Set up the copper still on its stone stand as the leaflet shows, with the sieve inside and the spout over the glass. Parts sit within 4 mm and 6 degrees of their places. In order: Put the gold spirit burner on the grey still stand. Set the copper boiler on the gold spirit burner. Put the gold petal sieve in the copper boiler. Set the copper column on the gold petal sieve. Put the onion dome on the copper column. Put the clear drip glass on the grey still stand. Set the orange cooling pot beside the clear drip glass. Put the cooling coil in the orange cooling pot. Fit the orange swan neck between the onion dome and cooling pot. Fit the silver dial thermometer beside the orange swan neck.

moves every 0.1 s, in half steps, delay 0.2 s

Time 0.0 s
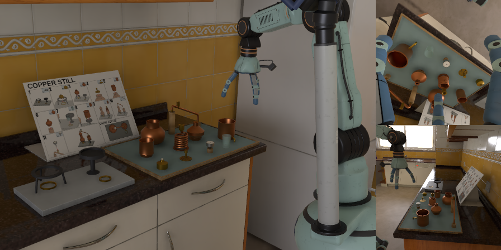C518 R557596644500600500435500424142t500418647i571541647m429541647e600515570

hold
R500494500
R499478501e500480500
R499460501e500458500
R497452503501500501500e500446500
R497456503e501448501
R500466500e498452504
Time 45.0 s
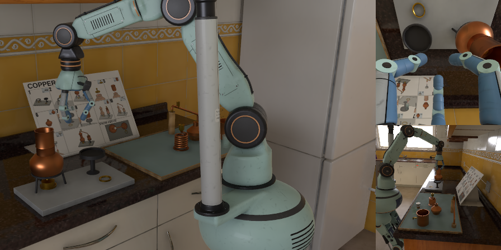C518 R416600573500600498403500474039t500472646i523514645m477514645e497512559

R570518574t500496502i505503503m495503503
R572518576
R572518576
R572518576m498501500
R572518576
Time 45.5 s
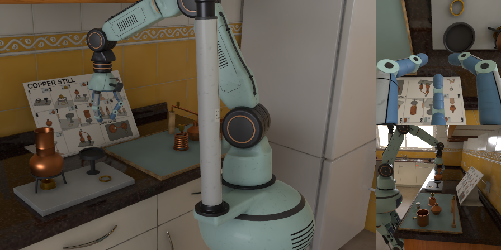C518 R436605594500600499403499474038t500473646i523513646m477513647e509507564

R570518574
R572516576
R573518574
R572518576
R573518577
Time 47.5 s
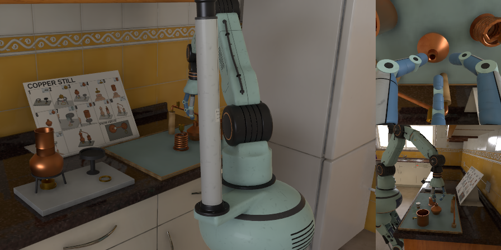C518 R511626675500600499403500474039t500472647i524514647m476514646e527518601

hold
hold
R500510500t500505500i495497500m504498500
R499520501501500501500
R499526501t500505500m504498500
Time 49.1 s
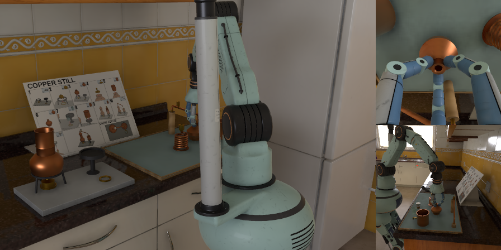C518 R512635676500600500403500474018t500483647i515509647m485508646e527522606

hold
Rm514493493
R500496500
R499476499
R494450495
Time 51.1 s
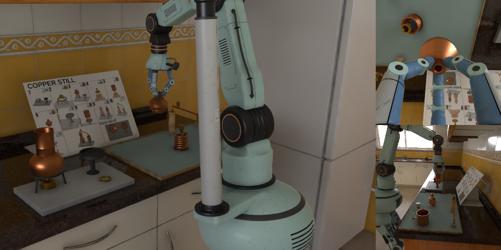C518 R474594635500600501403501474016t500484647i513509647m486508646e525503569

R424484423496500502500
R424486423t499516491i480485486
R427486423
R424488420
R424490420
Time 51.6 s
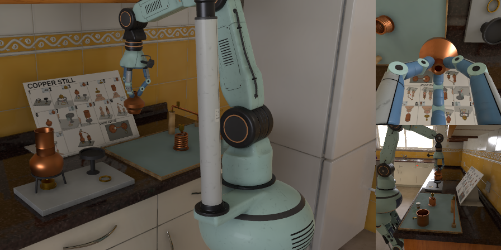C518 R454589614500600500403500474016t500484647i513509647m486508646e522503564

R424490423
R426488424
R426488422
R426488422
R426490422
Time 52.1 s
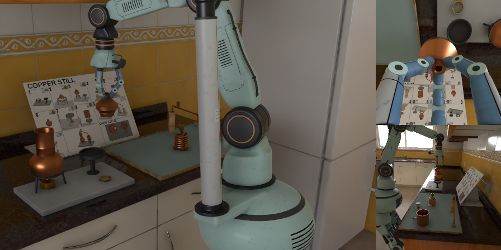C518 R434586592500600500403500474016t500484646i514509647m486508646e514505562

R426490422
R427490423
R427490426
R427492423
R430496426
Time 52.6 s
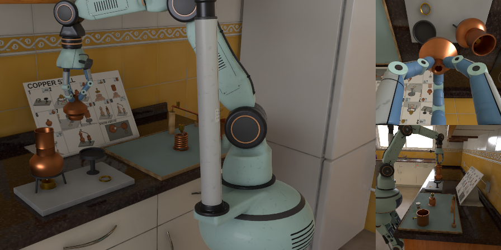C518 R414583571500600500403500474016t500484646i514509647m486508646e499510558

R445504442
R461512460
R482508481t499516492m518491490
hold
R501498501
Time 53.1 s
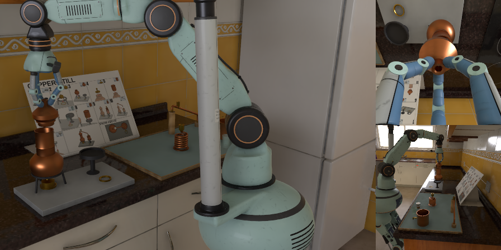C518 R398583553500600500403500474016t500484646i514509647m486508646e485520552

hold
hold
hold
R499504501497500500500
R499510501496500499500
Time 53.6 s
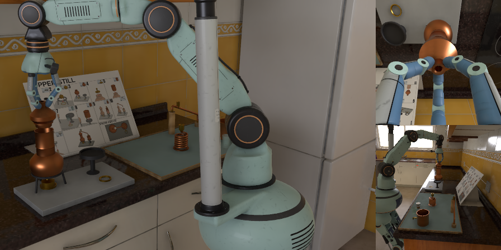C518 R397583553500600500403500474016t500484646i513509647m486508646e484520552

R499514501496500499500t499516492i479485485
R500514500
R500514500
R500516500
R500516500
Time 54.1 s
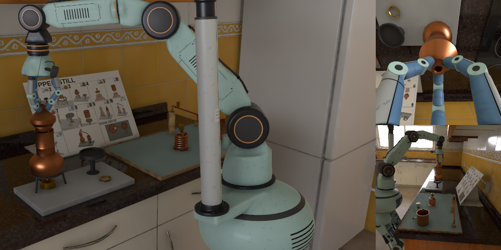C518 R397586553501600497403500474016t500484646i513509646m486508646e484521552

R500510500
R500506500
R500504500t499516492m519492490
R500504500t499516492
Rt499516492
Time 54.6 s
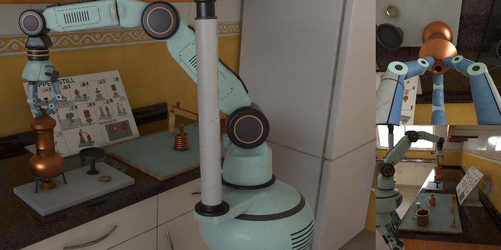C518 R397589553500600497403500474016t500484646i513509646m486508646e484521552

Rt499516492
Rt499516492
Rt499512494i484489490m514494493
R500502500t500504498i494496497m505498498
R500500500t500499500i501500500m499500500
R500498500t500497500i503501500m497502500
R501494501t500495500i504502500m496503500
R503480503t500483500i515508500m485509500
R509468505500502500500m487508500
R529468519500506500500i511505500
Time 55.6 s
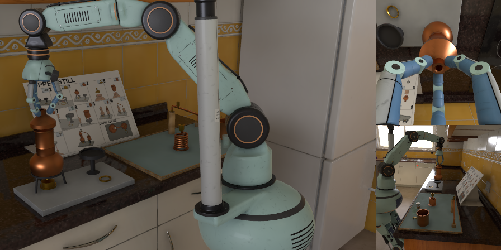C518 R397588553501600497403500474025t500479646i517511647m482510646e484521552

R553476537500508500500t500497500
R572494549500510500500
R582510556500514500500
R585522558501516499500
R582528558501516499500
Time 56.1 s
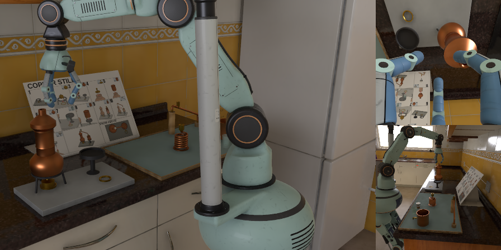C518 R410583562500600497402499481053t500466647i530518647m470517646e494513555

R581530557500516497500
R585530558500518497500
R584528557501520499500
R584530557501522499500
R582530558501522499500
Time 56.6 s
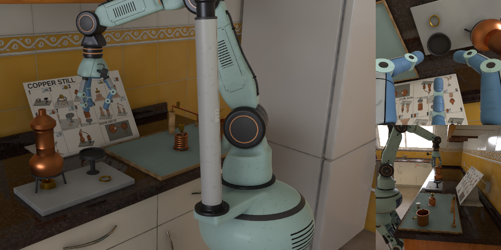C518 R432591578500600497400500497053t500466647i530518647m470517646e512505559

R582530558501522499500
R584530557501522499500
R584530557501522499500
R584530557501522499500
R581528557501522499500
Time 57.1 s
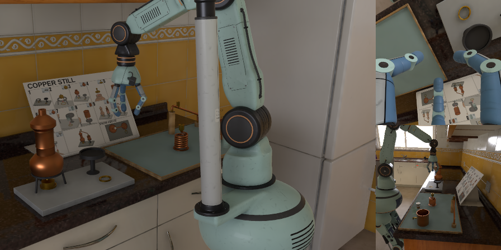C518 R455600594500600497402500518053t500466647i530518647m470517646e525501559

R582530558501522499500i499500500
R582530558503522497500
R581530557503522497500
R582530558501522499500
R585530558501522499500
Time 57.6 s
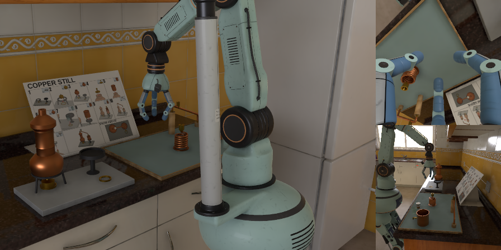C518 R477608609499600498408500538053t500466647i530518647m470517646e531500559

R584530557503520497500
R582530558503520497500
R580530559501520499500
R582530558501518499500
R584532560503516497500
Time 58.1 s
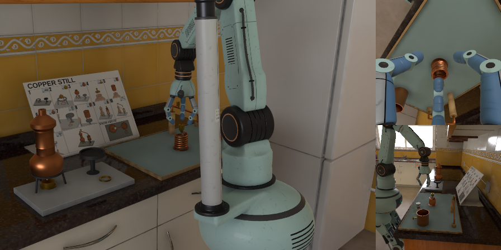C518 R500616625499600498417500556053t500466647i530518647m470517646e532500563

R582530558503516497500
R582530558501514499500
R582530558501512499500
R584530560501512499500
R580532559
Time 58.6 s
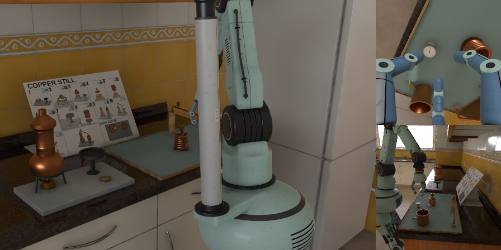C518 R523624641499600499427500568053t500466647i530518647m470517646e534503575

R577536556503502497500
R559534542
R539530529501500499500
R516518515
hold
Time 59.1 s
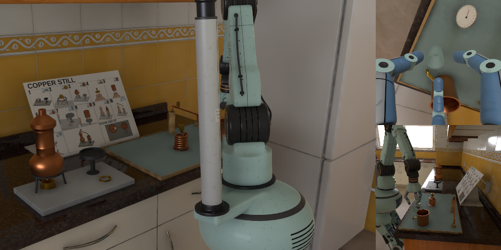C518 R542633654499600499430500571053t500466647i530518647m470517646e539509591

hold
R500500500
R500502500t500505500i495497500m504498500
R500510500
R497520500501500499500t500505500i495497500
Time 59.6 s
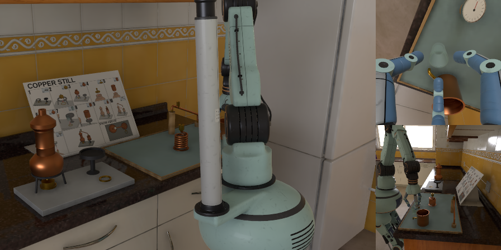C518 R543635655500600500430500571053t500466647i529518647m470517646e539511593

R497526500t500505500i495497500m504498501
R500526500t500505500i495497500m504498501
R500522500t500505500i495497500m504497500
R500516500t500505500i495497500m505497500
Rt500500499i499499500m505497500
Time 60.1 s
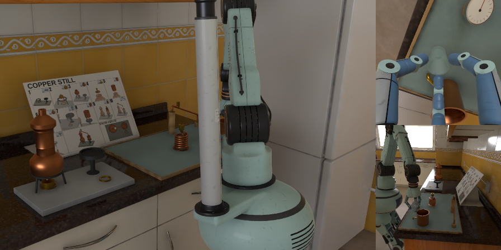C518 R543640655500600500430500571037t500474647i522513647m476514647e539513596

Rt500499500m505497500
Rt500505498i494496497m505497497
Rt500509497i489494495m507496496
Rt500510497i489494495m507496496
Rm507495497
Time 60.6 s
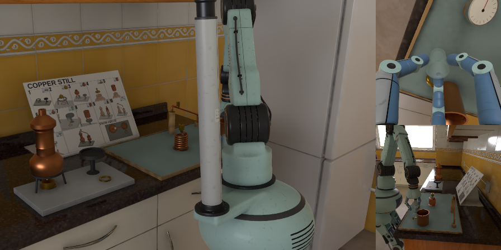C518 R543642655500600500430500571031t500476647i520511647m480512647e539514597

hold
Ri491493496
Rt500507497
hold
R500496500
R498476496
R494454489
R479442467
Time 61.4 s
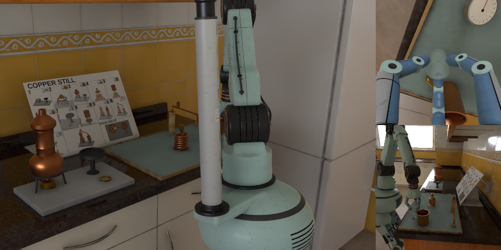C518 R543641655500600500430500571029t500477646i519511647m480512646e539513597

R462442442
R448458424
R441480414t500509497i490492495m509493496
R439494410t500510496i488491494m510493495
R438500411t500511496m511492495
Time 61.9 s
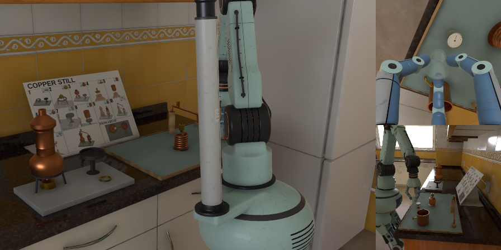C518 R534628641501600501430500571029t500477646i519511647m480512646e537505581

R434502410m510493495
R432502411
R431502413
R431502416
R428502416
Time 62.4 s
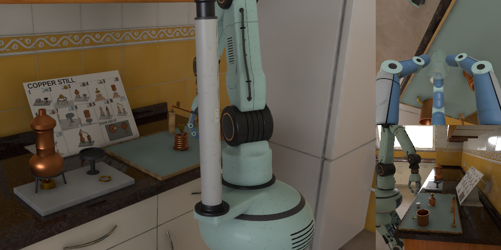C518 R517628617501600501430500571029t500477646i519511646m481511646e535500563

R425502419
R421500420497500503500
R418500420
R414502425
R412502430
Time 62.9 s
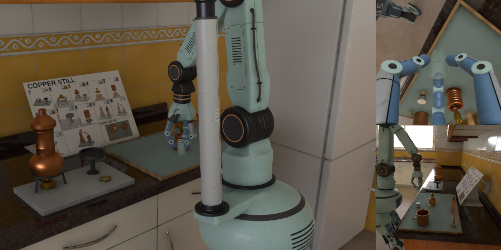C518 R497628595501600501430500571029t500477647i519511646m481511646e536498555

R406502433
R408502440
R404502448
R400500455
R393500462
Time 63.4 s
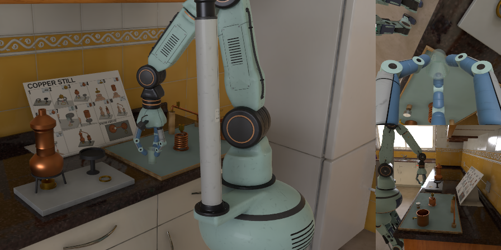C518 R473628577501600501430500571029t500477647i519511646m481511646e528500557

R392502472i488491494m509492495
R395510483
R399518490
R431530495
R463538498
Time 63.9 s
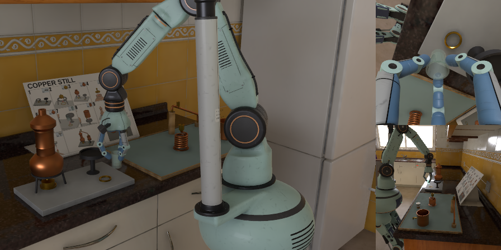C518 R445629569501600501430500571029t500477647i519511646m481511646e509506558

R486526500
hold
Rt500510496i490492495m507494496
R500500500t500508497i492494497m505495498
R499502499
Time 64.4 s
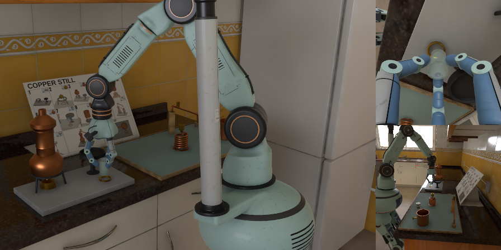C518 R438635568501600500430500571029t500477647i519511646m481511646e499511559

R501506499497500500500t500509496
R503510497494500500500i492493496
R503512497494500497500
R503512497
R501512499
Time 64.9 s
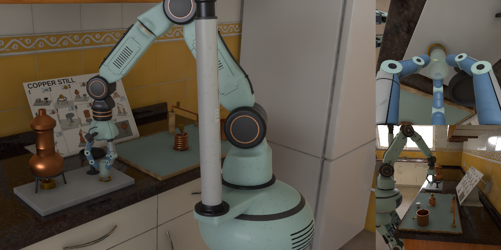C518 R438637568501600498430502571029t500477646i519511647m480511646e499511560

R500512500499500501500
R500510500
R500506500
R500504500
Rt500510496i490492495m508494496
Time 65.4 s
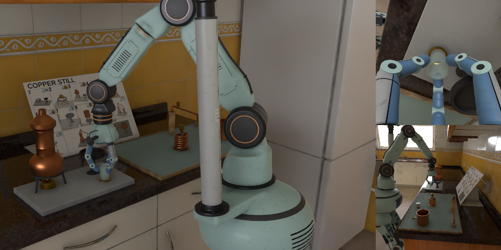C518 R438639568501600496430503571029t500477646i519511647m480511646e497513561

Rt500511496i489491495m509493496
Ri489491494m510493495
Rt500508497i491493496m507495497
R500502500t500503499i497498499m502498499
R500500500t500499500i501501500m499501500
R500498500t500497500i503502500m497502500
R500494500t500495500i504502500m496503500
R503480500t500483499i517510499m486509500
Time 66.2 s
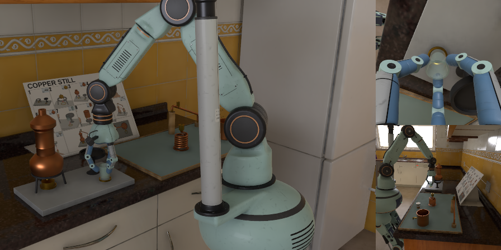C518 R438639568501600496430503571032t500475647i520511647m479511646e497513561

R511464500500498500500t500474500i524514500m477514501
R540462502500496500500t500477500i522513500m479513500
R568468506501494499500m486508500
R589476510501492499500
R600486517500490500500
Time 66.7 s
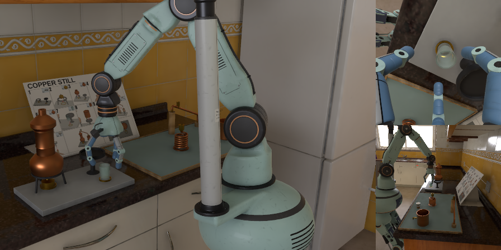C518 R444632568501600497428503569086t500448647i544525647m457525647e503509560

R604488524500488500500
R601488532501488499500
R600488540501488499500
R596486547501488499500
R591486555501486499500
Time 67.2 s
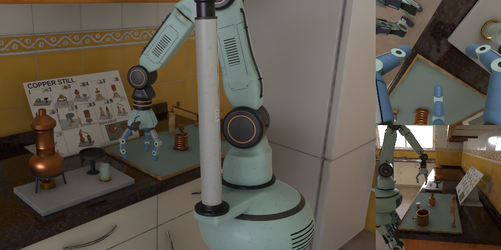C518 R471628575500600497421502562093t500446647i547527647m453527647e524501558

R590486562501484499500
R583486567503484497500
R580484573503484497500
R577484578503484497500
R573486583503484497500
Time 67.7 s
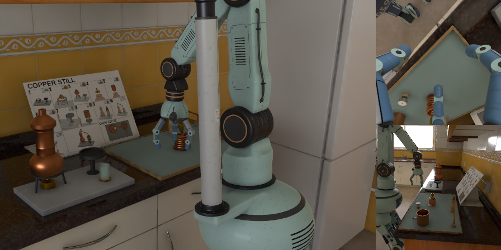C518 R495624591500600498413501550093t500446647i547527647m453527647e538498552

R569486584503484497500
R563486587503484497500
R562484592503484497500
R558484593503486497500
R555486593501486499500
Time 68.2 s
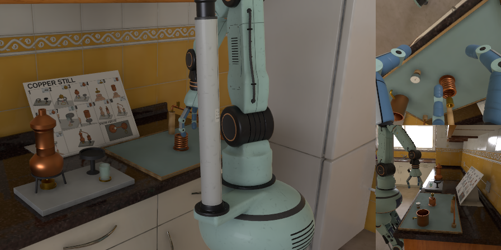C518 R513620613500600498407501536093t500446647i547527647m453527647e538498554

R552486596501484499500
R548486598504484498500
R547486599504486498500
R545486601501488499500
R543486601501488499500
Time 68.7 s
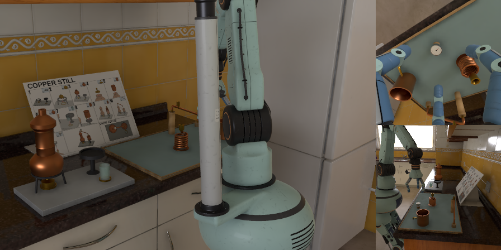C518 R527616639500600499403500523093t500446647i547527647m453527647e536501568

R541488602501488499500
R540492601503490500500
R538502599503490500500
R538514597503492500500
R534540587
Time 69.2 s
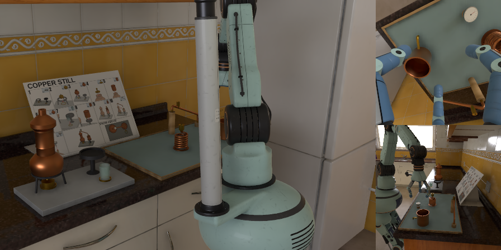C518 R538613666500600499401500512093t500446647i547527647m453527647e538508588

R526560569501498499500
R514562541
R505552515
R500530503503500500500
hold
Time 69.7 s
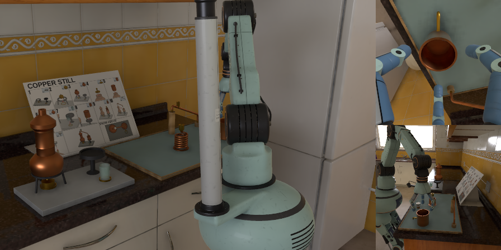C518 R545626684500600499400500509093t500446647i547527647m453527647e541520607

hold
hold
R500510500t500505500i496498500m504498500
R500522500
R499530501t500505500i496498500m504498500
